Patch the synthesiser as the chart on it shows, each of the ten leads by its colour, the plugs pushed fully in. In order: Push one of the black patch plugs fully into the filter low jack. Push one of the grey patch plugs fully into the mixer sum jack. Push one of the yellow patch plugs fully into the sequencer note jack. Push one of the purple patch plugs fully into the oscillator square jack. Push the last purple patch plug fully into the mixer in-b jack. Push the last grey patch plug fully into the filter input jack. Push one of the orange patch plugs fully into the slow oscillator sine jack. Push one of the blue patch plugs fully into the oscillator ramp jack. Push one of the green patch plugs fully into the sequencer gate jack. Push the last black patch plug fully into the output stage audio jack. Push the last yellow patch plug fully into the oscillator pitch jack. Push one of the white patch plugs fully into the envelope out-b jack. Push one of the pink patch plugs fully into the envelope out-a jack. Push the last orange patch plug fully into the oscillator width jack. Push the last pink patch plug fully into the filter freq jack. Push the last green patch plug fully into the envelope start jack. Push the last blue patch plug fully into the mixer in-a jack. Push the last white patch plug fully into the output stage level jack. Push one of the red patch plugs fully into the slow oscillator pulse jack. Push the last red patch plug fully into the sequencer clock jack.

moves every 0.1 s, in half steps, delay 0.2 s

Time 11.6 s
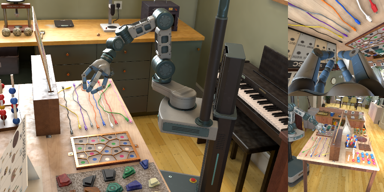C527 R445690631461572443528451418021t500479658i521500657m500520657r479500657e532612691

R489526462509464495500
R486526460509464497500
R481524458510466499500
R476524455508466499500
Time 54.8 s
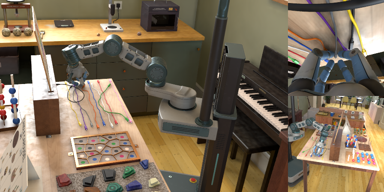C527 R418725727512587547447466577022t500479658i521500658m500521658r479500658e470647679

hold
hold
Rt500505500i494500500m500495500r505500500
hold
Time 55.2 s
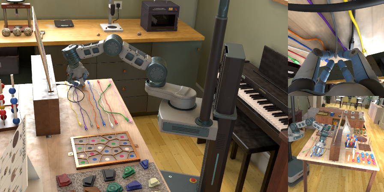C527 R418724726512587547447466577022t500479658i521500658m500521658r479500658e470647679

R500498500t500506500i494500500m500495500r505500500
Rt500506500i494500500m500495500r506500500
Rt500506499i493500499m500495500r505500500
Rt500507499i492500499m500495500r506500500
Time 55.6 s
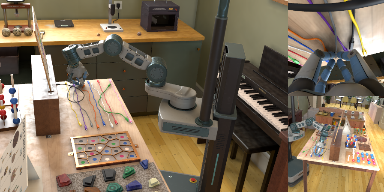C527 R418724726512587547447466577012t500484658i517500658m500516658r484500658e470647679

Rt500508499i491500498m500494500r506500500
Ri495500498m500494500r506500500
Rt500505497i492500496m500497498r504500498
Rt500511493i483500491m500488493r513500492
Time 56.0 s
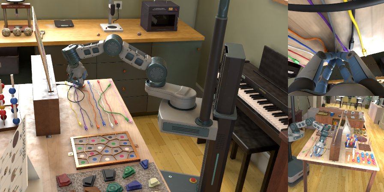C527 R418724726512587547447466577005t500487660i515500660m500511659r489500659e470647679

Rt500517490i474500485m500480487r521500486
Rt500520488i469500481m500475484r525500483
hold
Ri471500482
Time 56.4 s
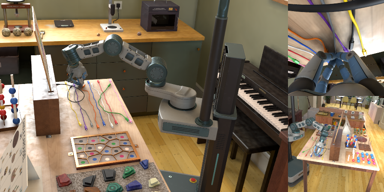C527 R418724726512587547447466577001t500489658i514500659m500509657r491500658e470647679

Rm500477485
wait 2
R500496500t500521487i468500478m500473481r528500480
R500494500t500525484i463500473m500468476r533500475
R500488500t500526483i462500472m500468475r534500474
R501480502500498500500m500468475
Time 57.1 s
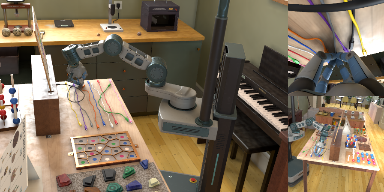C527 R418724726512587547447466577001t500489658i513500659m500509657r491500658e470647679

R505470502500492500500
R512464504500484500500
R516468509500474500500
R520476510500468500500
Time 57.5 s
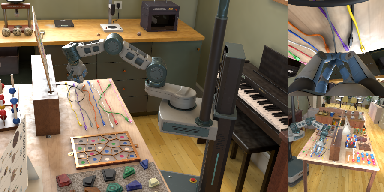C527 R418720727511587547445466576000t500489658i512500659m500508657r491500657e471644679

R522484509498464501500
R522488509498462501500
R522492509500462500500
R522492507500462500500
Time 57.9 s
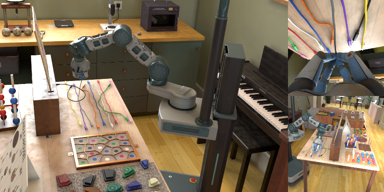C527 R422715728500587549429465562000t500489658i512500659m500508657r491500657e483633684

R518490504497462499500
R518488502497464499500
R515488499500464500500
R513486495500464500500e553482524
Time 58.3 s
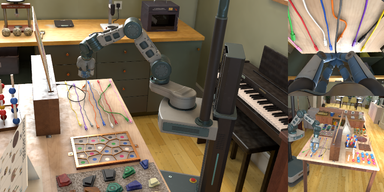C527 R426713730486587547415466539000t500489658i512500659m500508657r491500657e496625689

R510482492500462500500e552482522
R507480491498462501500
R504478486498462501500
R502476482500464500500
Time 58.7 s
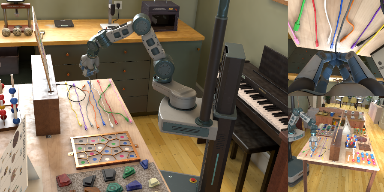C527 R428710729474587541407466515000t500489658i512500659m500508657r491500657e506620693

R502474482500464500500
R500474477500462500500
R498472477500462500500
R498472475500462500500
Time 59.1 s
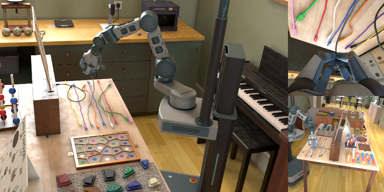C527 R429705725464587533407466489000t500489658i512500659m500508657r491500657e516617696

R497474473497464499500
R495476472497464499500
R491480469500462500500
R488486466500462500500
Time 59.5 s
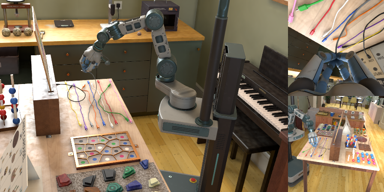C527 R428699719456587521413466463000t500489658i512500659m500508657r491500657e522615698

R482492460500462500500
R477500457498462501500
R470510449498464501500
R463520441500464500500
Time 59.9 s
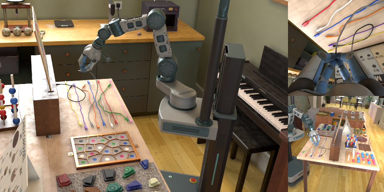C527 R425696712452587509427466441000t500489658i512500659m500508657r491500657e524614699

R453530432500462500500
R443538429500464500500
R433544436498470501500
R429544442498476501500
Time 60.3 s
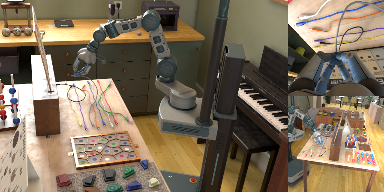C527 R417700699452588495446466423000t500489658i512500659m500508657r491500657e516617699

R436536461
R448522478501496502500
R463510490
R475504494
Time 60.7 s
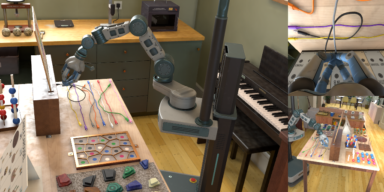C527 R403709687454588486460466415000t500489658i512500659m500508657r491500657e500624696

R483500495
R489500498
R493500498
hold
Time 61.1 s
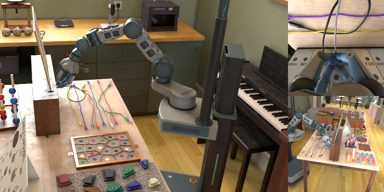C527 R397710685454588487460466415000t500489658i512500659m500508657r491500657e494628694

hold
hold
R496500499499500504500t500529480i459500467m500464470r537500469
R492500496499500509500t500531478i456500463m500462467r540500465
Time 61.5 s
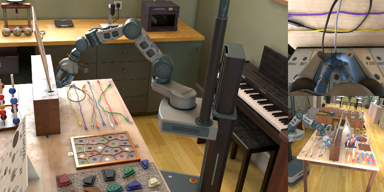C527 R396710685454588487460466415000t500489658i512500659m500508657r491500657e494628694

R492500496494500519500t500531477i456500462m500461466r540500464
R495500498491500529500
R497500499489500536500e533496522
R497498497490500537500i456500462
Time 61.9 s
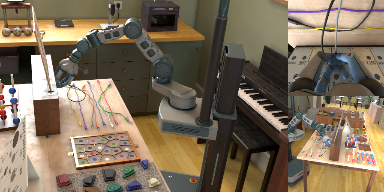C527 R395710684448584485462462416000t500489658i512500659m500508657r492500657e495627695

R492496496492500526500
R487496494
R482494491500500500500
R480494492502500495500
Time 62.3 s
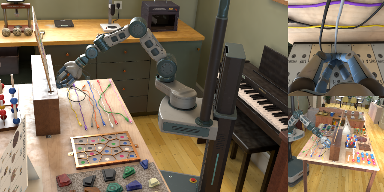C527 R395711684431570481472449419000t500489658i512500659m500508657r492500657e501627698

hold
R483496493
R483496493
hold
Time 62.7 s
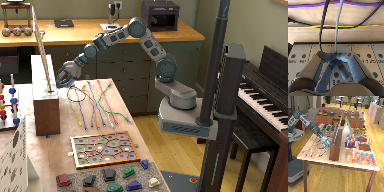C527 R395710684434573482469452418000t500489658i512500659m500508657r492500657e500627698

hold
hold
hold
R483496493499498504500
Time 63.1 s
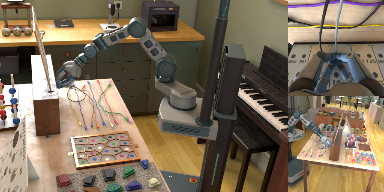C527 R395710684434573482469452418000t500489658i512500659m500508657r492500657e500627698

hold
hold
hold
hold
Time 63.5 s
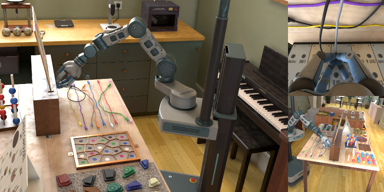C527 R395710684434573481470452418000t500489658i512500659m500508657r492500657e499627698

hold
hold
hold
R490498497t500529479i459500466m500464469r538500468
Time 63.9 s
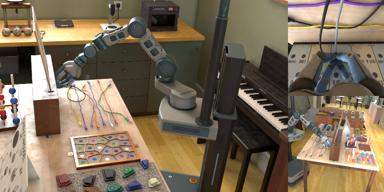C527 R395710684434573481470452418000t500489658i512500659m500508657r492500657e499627698

R498498501t500516488i474500481m500479484r522500483
R501498502499500503500t500498497i498500495m500502497r498500497
R503498501t500491499i509500499m500512501r488500500
R507498502t500491501i510500500r489500501
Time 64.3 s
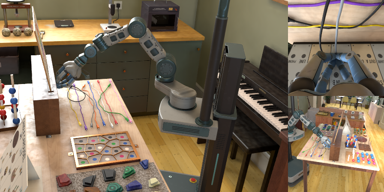C527 R395710684434572481470451418001t500488658i512500658m500508657r491500657e500627698

R515498506t500492501i509500501
R522490509t500497501i503500501
R533478510t500501500
R556458508500496500500t500501500i499500500m500501500
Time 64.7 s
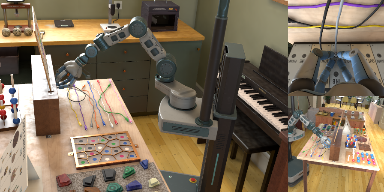C527 R396710685433572481470451418021t500479657i521500657m500519657r481500657e501626698

R573444502499488498500t500501500
R571456484501476496500
R557478463502466495500
R542496451502462495500
